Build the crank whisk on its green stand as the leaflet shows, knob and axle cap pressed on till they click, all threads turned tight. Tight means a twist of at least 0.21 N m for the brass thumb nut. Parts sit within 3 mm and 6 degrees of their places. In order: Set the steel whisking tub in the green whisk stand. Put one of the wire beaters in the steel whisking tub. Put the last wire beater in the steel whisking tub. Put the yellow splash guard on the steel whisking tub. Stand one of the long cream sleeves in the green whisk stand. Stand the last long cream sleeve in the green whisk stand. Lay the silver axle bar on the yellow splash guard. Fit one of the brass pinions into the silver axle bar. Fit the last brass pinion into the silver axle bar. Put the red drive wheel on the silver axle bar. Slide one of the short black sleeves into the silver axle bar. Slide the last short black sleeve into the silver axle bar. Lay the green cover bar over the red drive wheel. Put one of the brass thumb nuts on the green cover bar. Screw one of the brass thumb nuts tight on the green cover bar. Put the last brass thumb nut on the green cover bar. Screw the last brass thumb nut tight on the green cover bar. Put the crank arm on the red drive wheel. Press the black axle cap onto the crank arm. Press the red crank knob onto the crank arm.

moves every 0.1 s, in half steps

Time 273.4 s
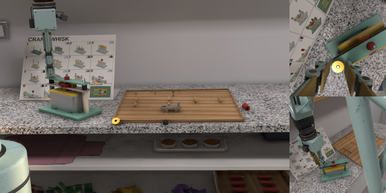C516 R403584652500600500529500404037e385418569

R500500500500422500500
R500500500500422500500
R500500500500422500500
R500500500500422500500
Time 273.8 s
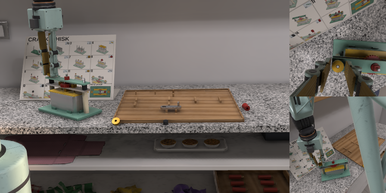C516 R403584652500600500578500438037e385418569

R501500502500422500500
R500500500500420500500
R499500498500420500500
R500500500500422500500
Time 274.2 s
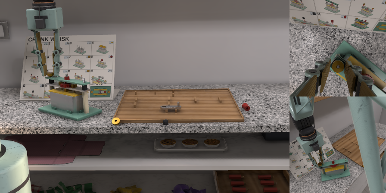C516 R403584652500600500600500493037e385418569

R500500500500422500500
R500500500500420500500
R500500500500420500500
R500500500500422500500
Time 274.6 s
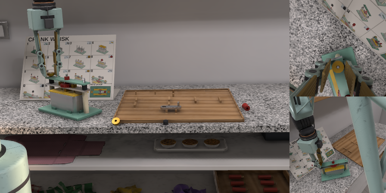C516 R403584652500600500586500551037e385418569

R500500500500422500500
R500500500500422500500
R500500500500420500500
R500500500500420500500
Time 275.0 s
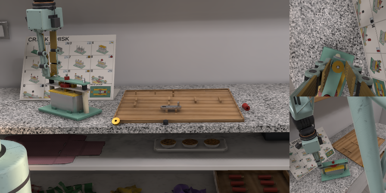C516 R403584652500600500541500591037e385418569

R501500502500422500500
R500500500500422500500
R500500500500422500500
R500500500500422500500
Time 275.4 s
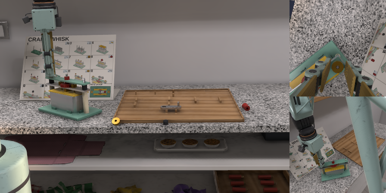C516 R403584652500600500490500600037e385418569

R500500500500420500500
R500500500500420500500
R500500500500424500500
R500500500500448500500
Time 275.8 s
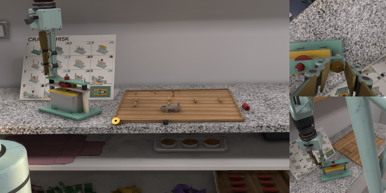C516 R403584653500600500432500573037e385418570

hold
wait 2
R500500500500500500500
R500500500500500500463
hold
